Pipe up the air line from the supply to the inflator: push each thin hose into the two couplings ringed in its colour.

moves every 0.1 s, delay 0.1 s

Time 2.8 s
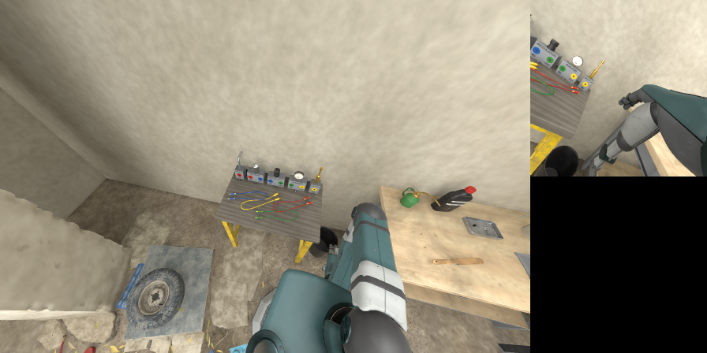C552 R578733303517588545541452578096t515488623i521606624m504606625e587637312

hold
Rm500498500
Ri498500500m500481499
Ri496500500m500456485
Ri495500500m501445462
Rm502458456
Ri498500500m502482469
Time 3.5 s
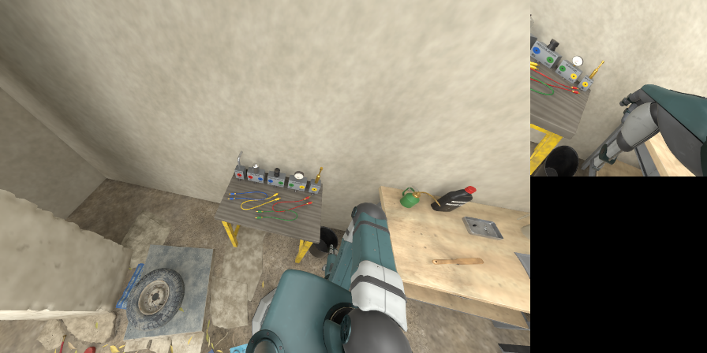C552 R578733303517588545541452578073t515488623i516605624m505548592e587637312

hold
Rm500499494
Rt500501500i499499500m500500495
R503500508499500501500t500511501i499489501
R509499520498500502500t500514501
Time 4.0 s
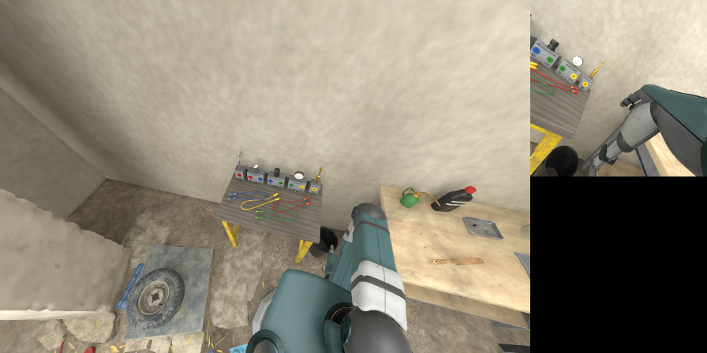C552 R578733304517588544542453578066t515491624i515601625m506544575e587636312

R515499533497501503500t500515501i500486501
R519499543496501504500t500513500i500487500
R521498549496501504500t500513500i500487500
R522497550496501504500t500513500i500489500
R523496546491503508500t500512500i500488500
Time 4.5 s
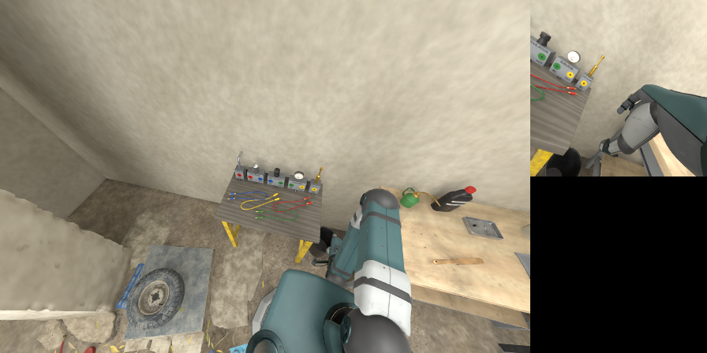C552 R588733326511592539546461580034t515513624i515581625m506544575e588615315

R525495539485507514500t500510500i500488500
R524494529481510518500t500509500i500493500
R522494520479511520500t500507500i500495500
R518494511478512519500t500503500i500497500
R516495503478513519500t500500499
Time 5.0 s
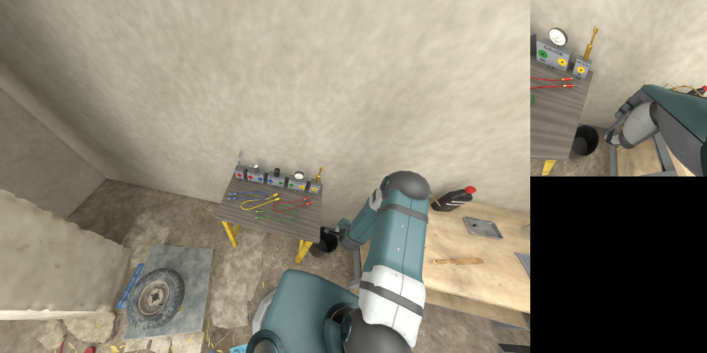C552 R598730339485599508565503576016t515525625i515569625m506544574e590590309

R511496493478514518500t501510497i502488497m500500498
R507496483478515518500t500501500i500498500m500499500
R502497477480513515500t500509499i501491498m500500499
R500497476483511512500t501515496i502486495m500500497
R499499482488507508500t499497501i499504501m500500501
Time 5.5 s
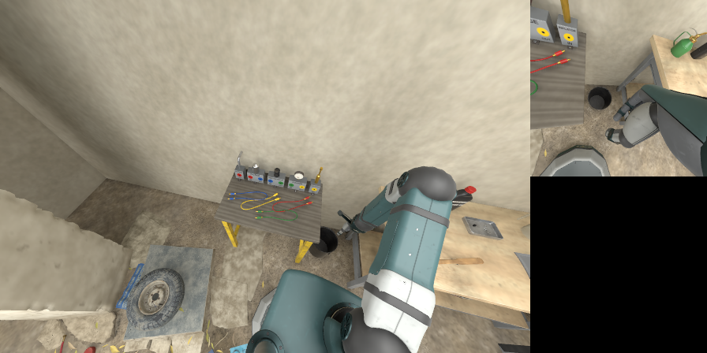C552 R600728330456588482573547549000t516535622i517557623m506544573e593583305

Rt499491502
R500500498m500500502
R500500499500500500500t500495501
Ri500502500
hold
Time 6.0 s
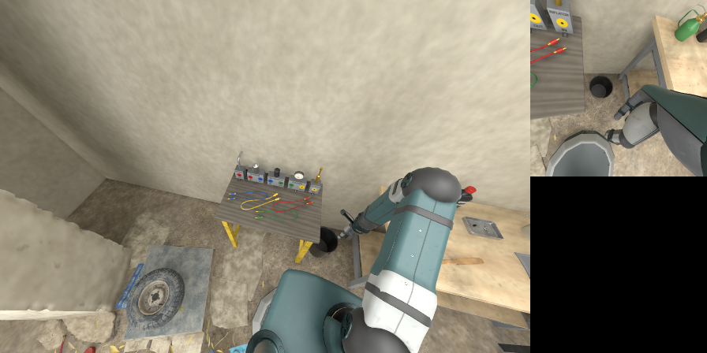C552 R600728328453586479573551545014t515526624i515567625m506543574e593583304

hold
Re499500499
hold
Re498500497
R500499500e498500497
Re497501496
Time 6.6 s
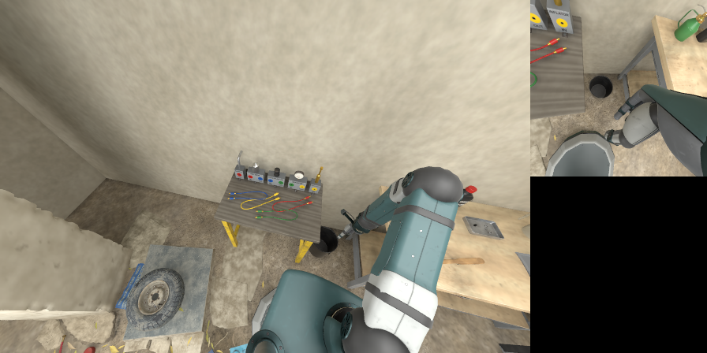C552 R600726328453586479573551545014t515526625i515567625m506543574e593581303

Re497501496
Re497501495
R500499500e496501494
Re496502493
Re496502493
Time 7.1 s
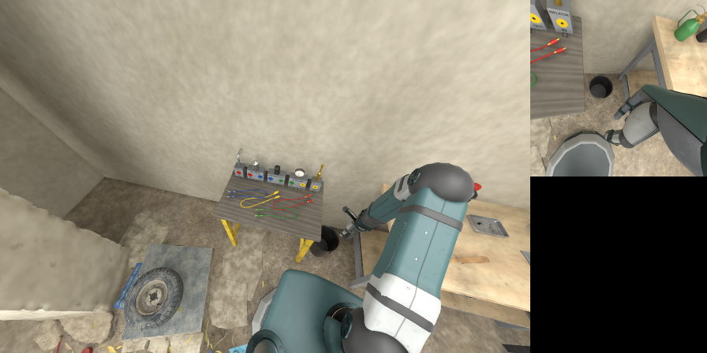C552 R600718328453586479573551545014t515526625i515567625m506543574e591575301

Re495503493
Re495503492
Re494504491
Re494504490
Re493505490
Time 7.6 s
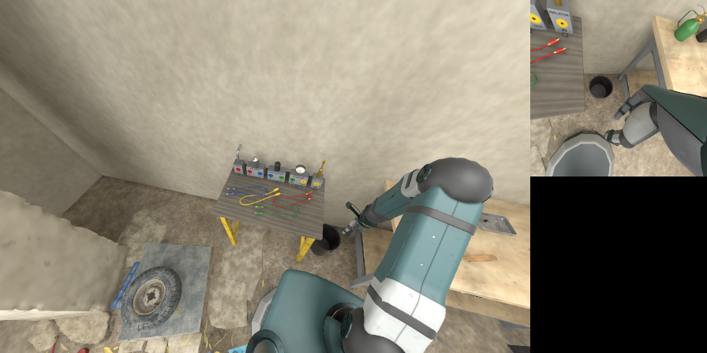C552 R600708328453586479573551545014t515526625i515567625m506543574e588567296

Re493505489
Re493506489
Re493506489
Re493506489
Re493507489
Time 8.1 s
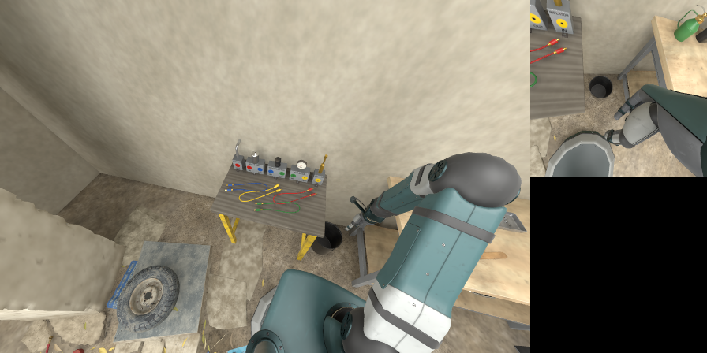C552 R600697328453586479573551545014t515526625i515567625m506543574e585558290

Re493507488
Re493508488
Re493508488
Re493509488
Re492509488
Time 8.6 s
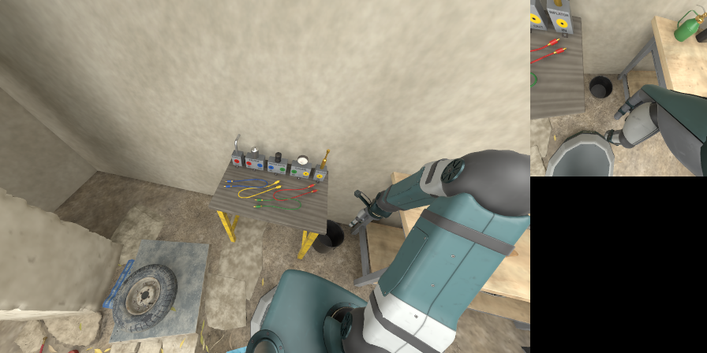C552 R600686328453586479573551545014t515526625i515567625m506543574e581551284

Re492510488
Re492510488
Re493511488
Re493511488
Re493512488
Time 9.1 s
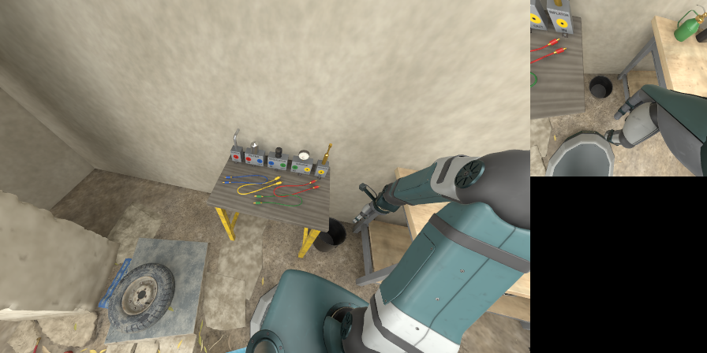C552 R600675328453586479573551545014t515526625i515567625m506543574e577545277

Re493512488
Re493513488
Re493513489
Re494511491
R500501500e496509493
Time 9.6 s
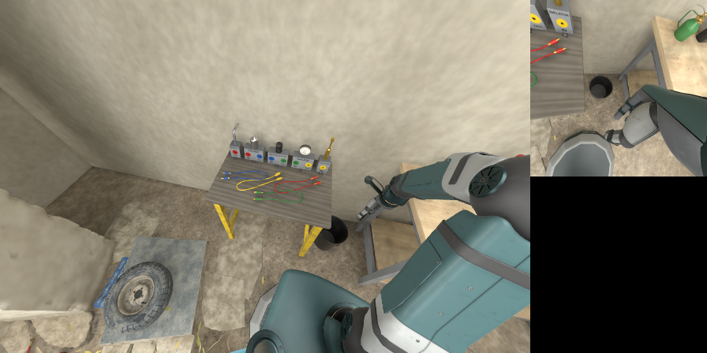C552 R600664328453586479573551545014t515526625i515567625m506543574e573540271

R500501500e496508494
Re497507495
Re497506496
hold
Re499504498
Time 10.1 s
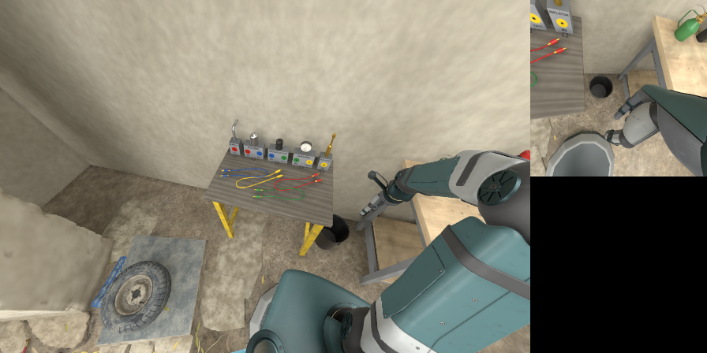C552 R600659328453586479573551545014t515526625i515567625m506543574e571538268

R500501500
hold
hold
hold
B500500502
B500500509
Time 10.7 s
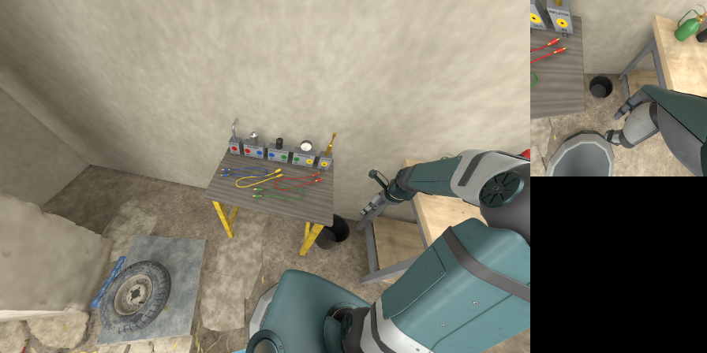C552 R600658328453586479573551545014t515526625i515567625m506543574e571538268

R500500500 B500500520
B500500533
R499500501 B500500545
B500500555
R499500500 B500500563
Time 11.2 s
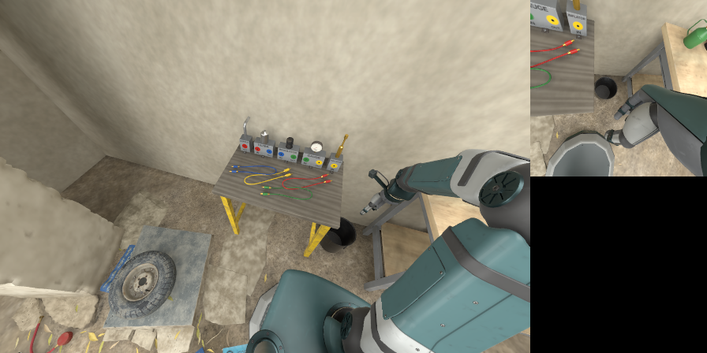C552 R599658329453586479573551545014t515526625i515567625m506543574e570538269

B500500570
B500500575
B500500579
B500500580
B500500580
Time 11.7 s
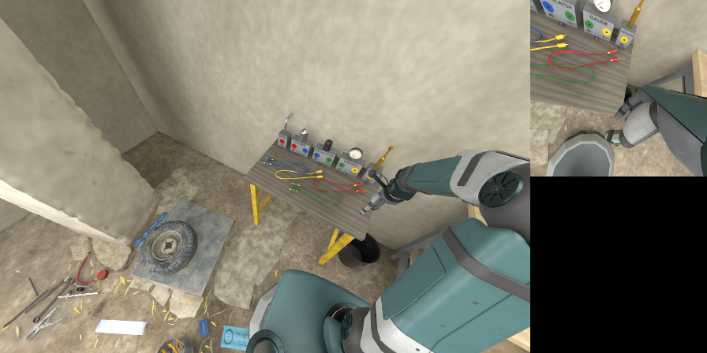C552 R599658328453586479573551545014t515526625i515567625m506543574e570538269

B500500577
B500500572
B500500565
B500500557
B500500548
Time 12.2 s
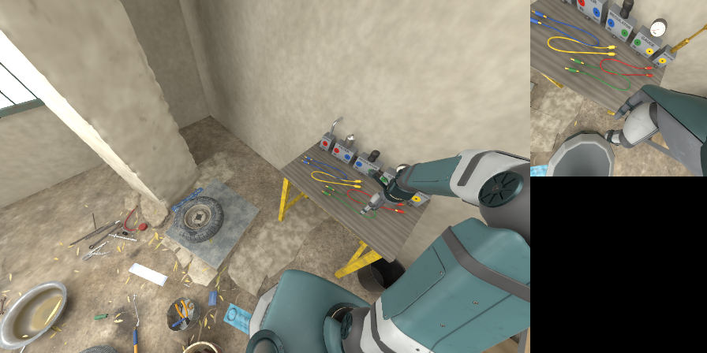C552 R599658328453586479573551545014t515526625i515567625m506543574e570538269

B500500537
B500500526
R501500500 B500500513
B505500504
B516500499
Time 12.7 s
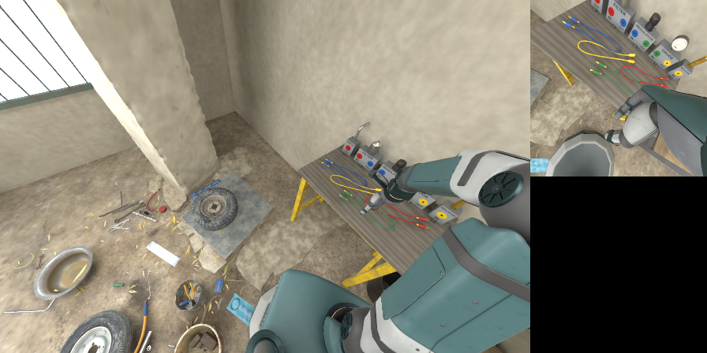C552 R600658328453586479573551545014t515526625i515567625m506543574e571538269

R501501501 B532500500
B546500500
B555500501
B557500501
B555500501
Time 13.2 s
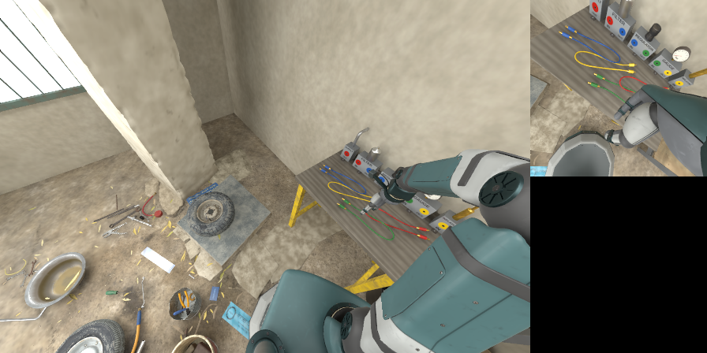C552 R600658328453586479573551545014t515526625i515567625m506543574e572538271

B547500501
B535500501
B520500500
B507500495
B500500483
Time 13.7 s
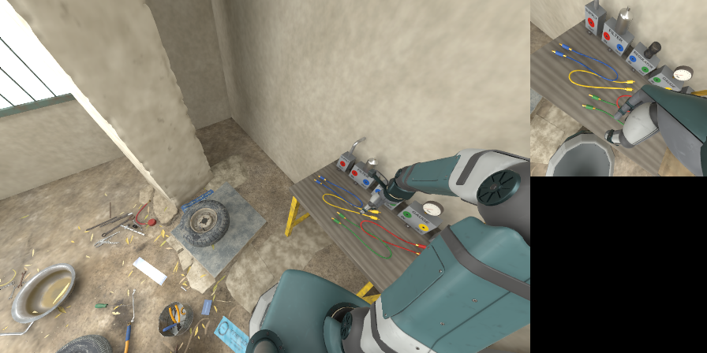C552 R597659330452585479572552545014t515526625i515567625m506543574e566539270

B499500466
R492500503 B499500451
R498503505 B499500440
B500500433
B500500431
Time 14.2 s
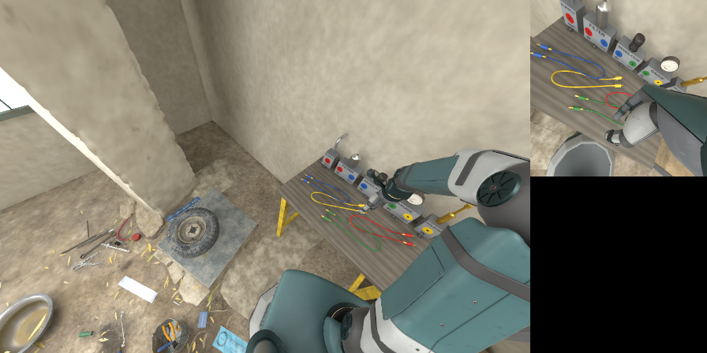C552 R600658329453586479573551545014t515526625i515567625m506543574e574538269

B501500433
B501500440
B501500452
B502500464
R501501501 B502500482
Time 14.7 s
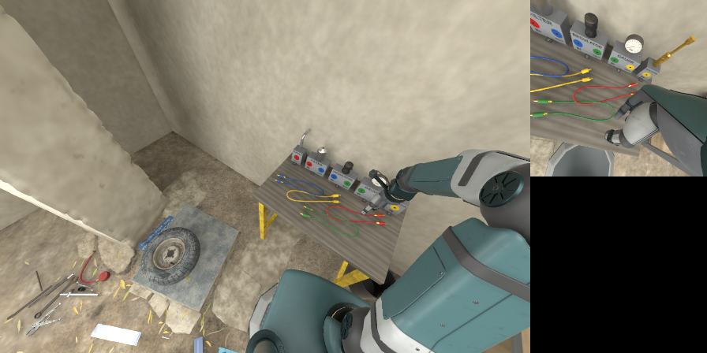C552 R600658328453586479573551545014t515526625i515567625m506543574e572538268

hold
R497499500
hold
hold
hold
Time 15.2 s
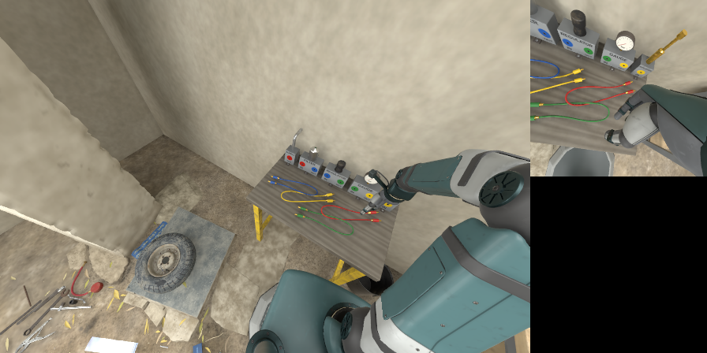C552 R599658328453586479573551545014t515526625i515567625m506543574e571538268

B500500500
Rt500496501i499506501
Rt500484502i499518502
Rt500471501i499530500
Rt500468498i500531497
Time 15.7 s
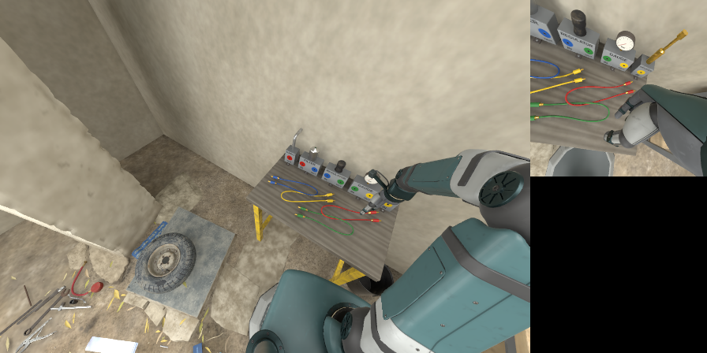C552 R600658328453586479573551545029t515517626i514579627m506543574e571538268

Rt500476496i501521496
hold
hold
hold
hold
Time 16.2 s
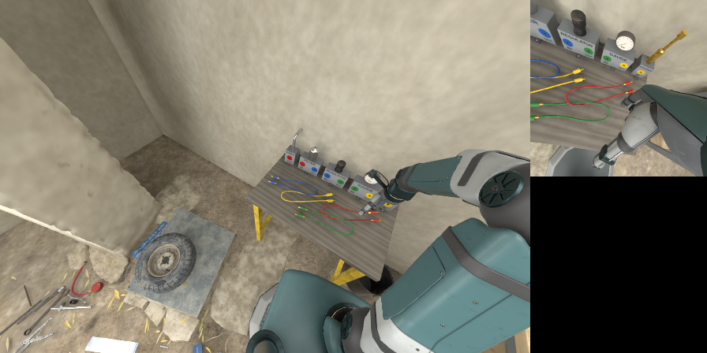C552 R600658328453586479573551545072t515488623i515606623m506543574e571538268

hold
R499501501500499500500t500503501i500497501
R496508506502493498500t501516501i500483500
R491516513505485495500t501516500i500482498
R487524520507477492500t500513498i500486494
R484529523509472490500t500509493i501487484
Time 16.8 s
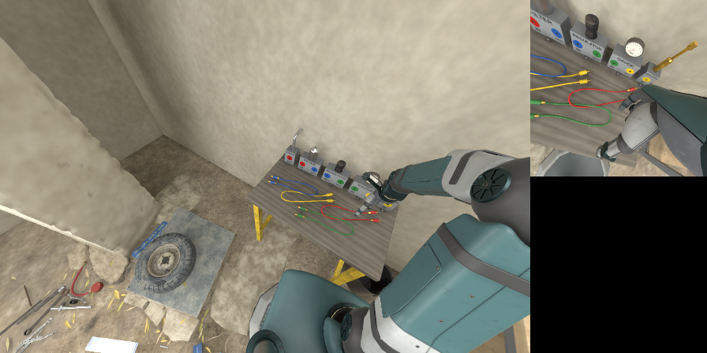C552 R597664333463590475565544562046t516504623i515587622m506543574e571540273

R482532525510471489500t500511485i501489486
R481532525510471488500t501510485i501490490
R481532524509471487500t501510489i501491497
R481532524510471486500t501511495i501494499
R480533524510471485500t501510498i501495500
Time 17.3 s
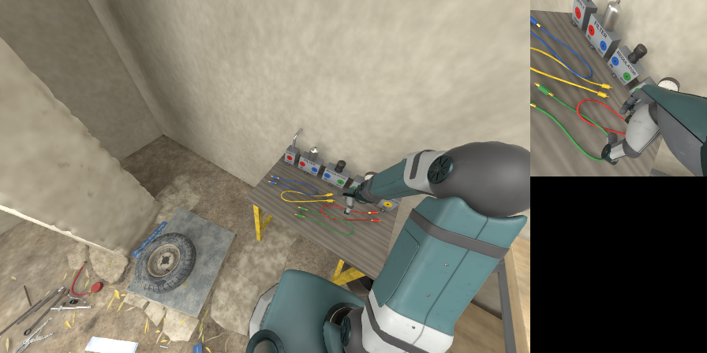C552 R589681346497598480529520593022t517520607i517570608m506543574e570548286

R480534524510472485500t500506500i500499500
R480536525510472484500t500502499i501494498m500500499
R480536525510474484500t500498500i500497500m500500501
R481533522509478486500t500501500
R484527518507484490500t500502500i500498500m500500501
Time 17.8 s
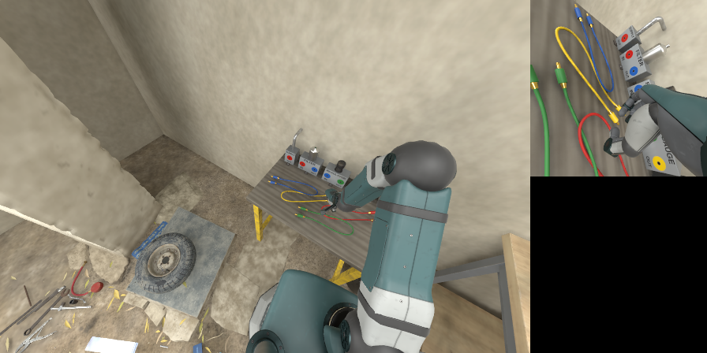C552 R581699359529596502486503599015t517525606i518566607m506543574e567563303

R490517511504491494500t501512496i502488495m500500497
Rt501502500i500500501m500500499
Rt500499501i499504502
Rm500500502
R500501501
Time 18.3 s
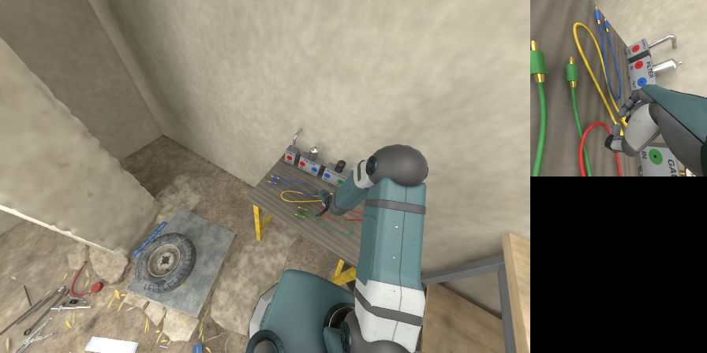C552 R579703362534594508478500598011t517529606i517565608m506543574e566568307

R503509502500501500500
R505518502
R506522502500501500500
R505520503500501500500
R503517502
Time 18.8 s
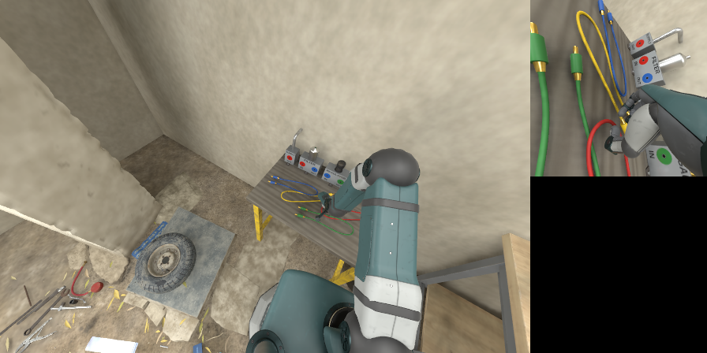C552 R581711363534594507479500598012t517528606i517566608m506543575e568575311

R501514500
R501508500
hold
Ri500500501
hold
R500505498499500500500t501505500i500496501
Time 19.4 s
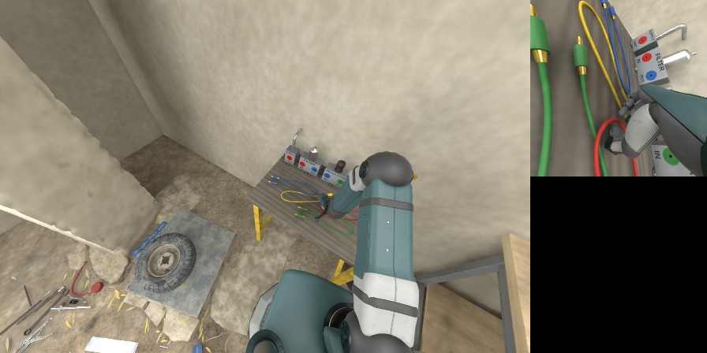C552 R582714364534594508480499598011t517528606i518565607m506543575e569578312

R501504498
R501503498499500500500
Ri500495500
Rt500502500i501495500
Ri500499500
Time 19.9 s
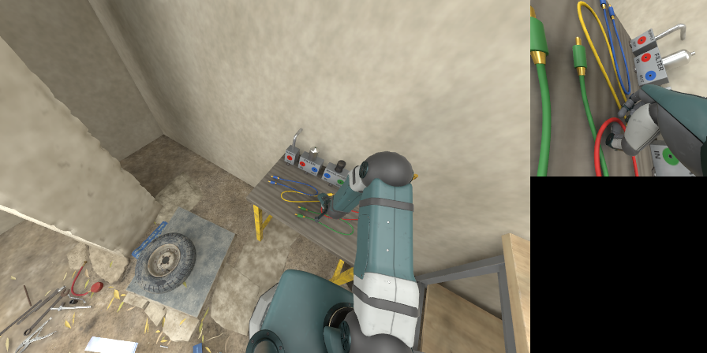C552 R582714364533594508480499598005t518533606i518563608m506543575e569578312

Rt500499499i500498499m500500499
Rt500502498i501495498m500500497
Rt500504497i501492497
Rm500500497
Rt501504499m500500497
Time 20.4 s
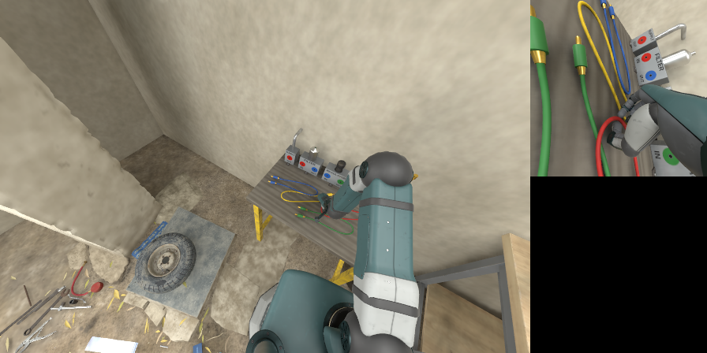C552 R582714364533594508480499598000t518536604i518559606m507543571e569578312

Ri501495499m500500497
Rt500500503i499503502m500500504
Rt499500503
Rt499501502
Rt500502501
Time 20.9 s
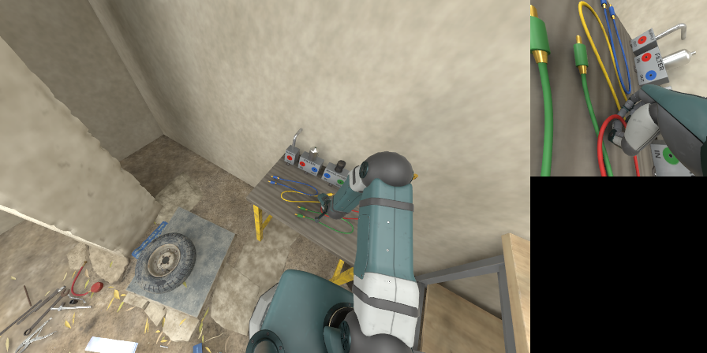C552 R582714364533594508480499598000t518539606i518560606m507543574e569578312

R500500501500500500500t500503501
hold
Rt500503500
Rt500503500
Rt500503500
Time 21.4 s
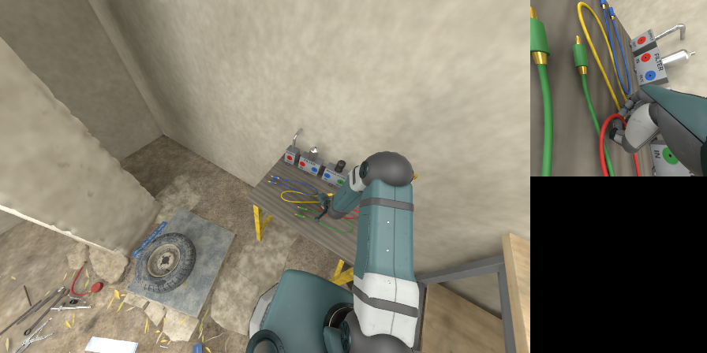C552 R581714364533594508480499598000t517542607i518561607m507543574e569578312

Rt500503500
Rt500504500
R501498500t500500499i500500501
R501495500t501503497i501496499m500500498
R501492500499500500500t501505496i501493498m500500497
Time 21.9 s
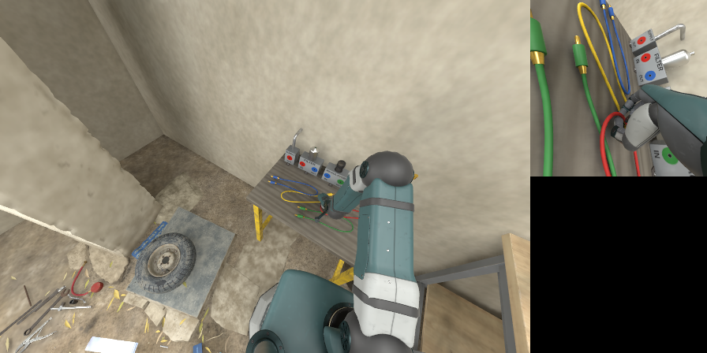C552 R582713364533594508480499598000t517545606i518560607m507543574e569577311

R501491499m500500497
R501490499499500500500t501505497m500500497
R501491499i501495498m500500497
R501494500m500500497
Rm500500497
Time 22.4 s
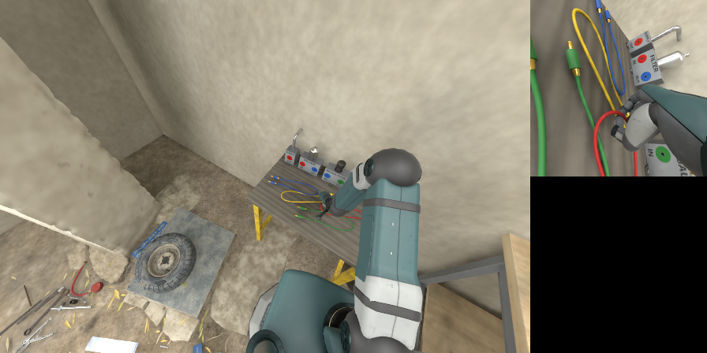C552 R582709363533594507480500598000t518547605i519557606m507543569e568573309

Rt501505498m500500497
Rm500500497
R500499500m500500497
R501491499499500500500t501505497
R504481497i501495497m500501498
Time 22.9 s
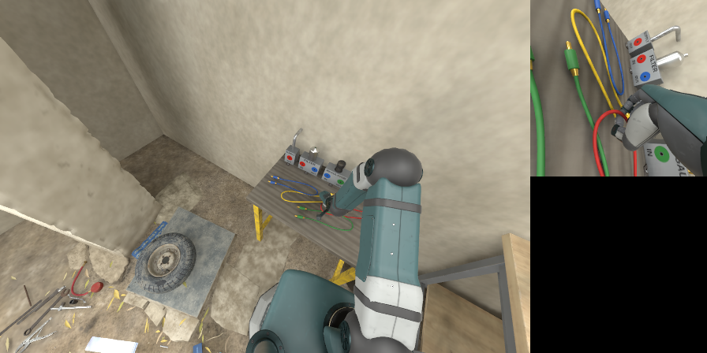C552 R582707363533594506480501598000t518547605i519557607m507543564e568571308

R506469494498501500500
R508461493498502500500m500501499
R509458493498503501500m500501499
R510457493498503501500
R510457492497502500500
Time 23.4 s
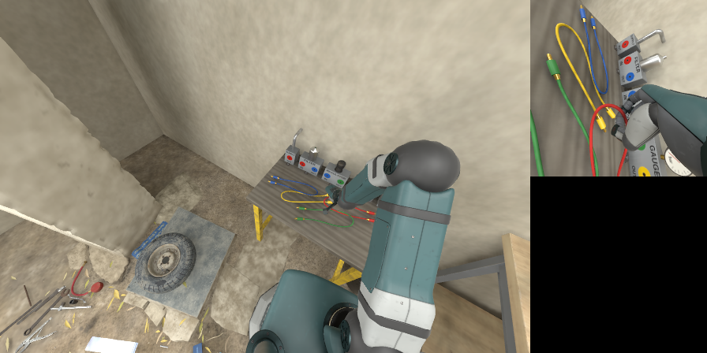C552 R586688360533594502484503599000t518547605i519557607m507545563e568555296

R511457492497502500500
R512458491497503501500
R512459491497504501500
R512459490497504501500
R513458490497503501500
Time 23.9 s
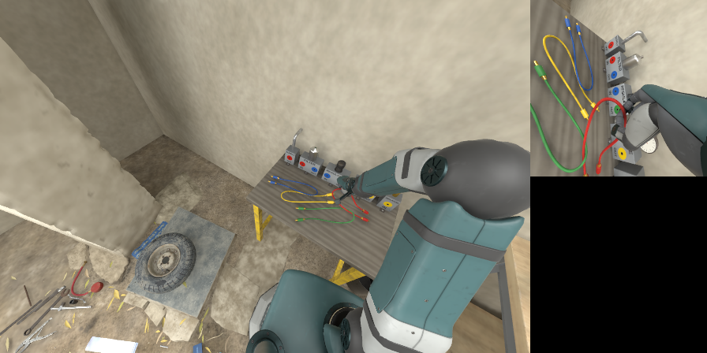C552 R592665355531595496489508599000t518547605i519557607m507545562e565542278

R514458490497503501500
R513458491497503501500
R513458491497503501500
R512457492497503501500
R510457493498503501500
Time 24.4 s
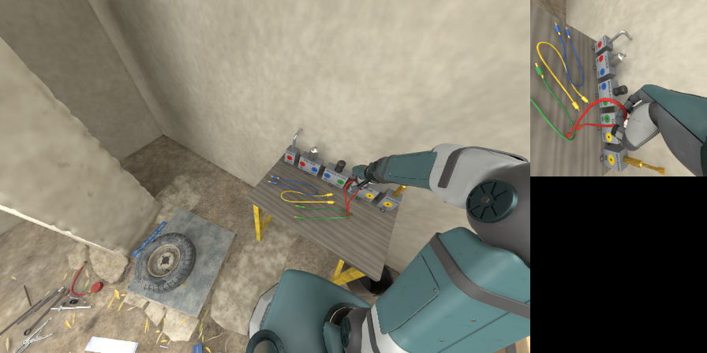C552 R598643350530595490494513599000t518547605i519557607m507545562e562534262

R509457493498503501500
R508456494
R508457495498502500500
R507463495
R505470496499501501500
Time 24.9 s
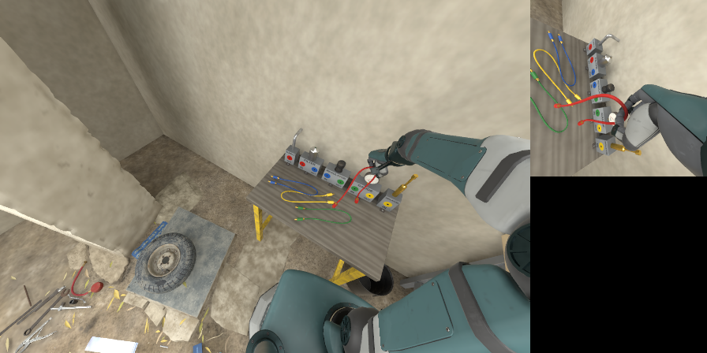C552 R601621347528595486498515599000t518547605i519557607m507545562e558531251

R503482498499501501500
R502492499
hold
hold
hold
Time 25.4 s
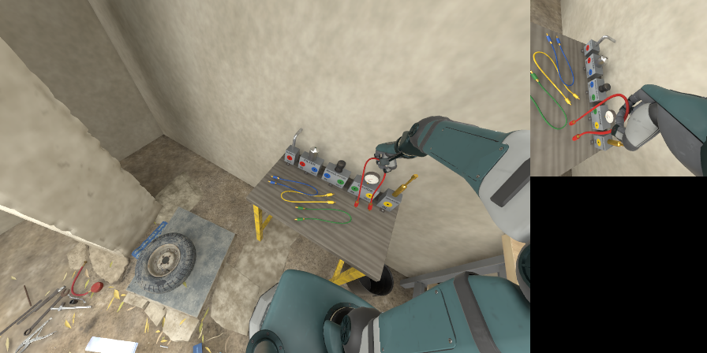C552 R602616346527595485499516599000t518547605i519557607m507545562e557531250

hold
hold
hold
hold
hold
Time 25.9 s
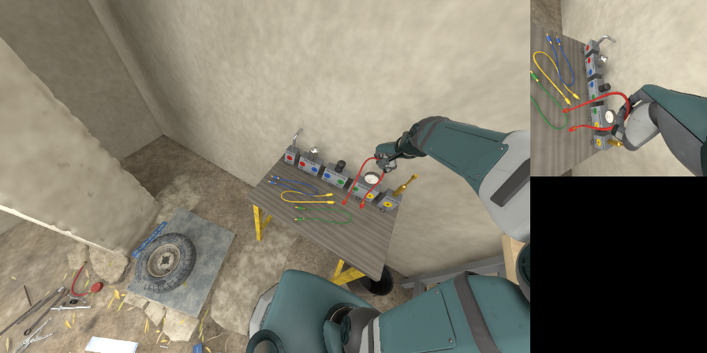C552 R602616346527595485499516599000t518547605i519557607m507545562e557531250

hold
hold
hold
hold
hold
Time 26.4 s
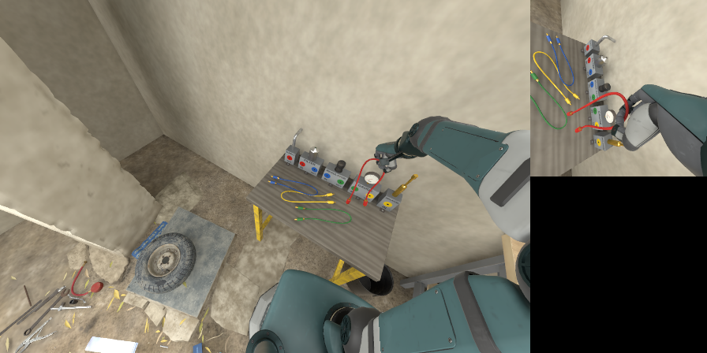C552 R602616346528595485499516599000t518547605i519557607m507545562e557531250

hold
hold
hold
hold
R500500500500500500500
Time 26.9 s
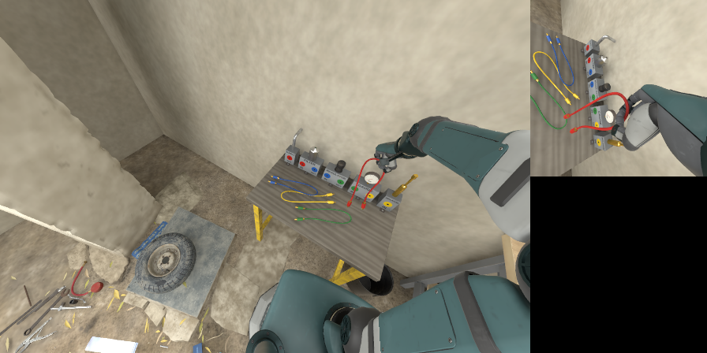C552 R602616346528595485499516599000t518547605i519557607m507545562e557531250

hold
hold
hold
hold
hold
